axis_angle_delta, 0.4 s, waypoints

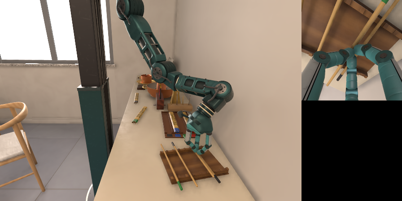R 333 -353 64, 0 1 -100, 99 13 0, 3, tips 0 -4 150, 11 6 154, -11 6 154. Base. Camera 107 -855 460, 8 93 -35, 100 -8 1

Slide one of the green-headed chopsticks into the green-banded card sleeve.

position: 0.0 -0.1 0.0; gripper: 0.0; thumb: 0.0 1.3 -0.8; index: -1.0 -0.6 -0.6; middle: 0.7 -0.4 -0.4
base: -0.3 0.0 0.4
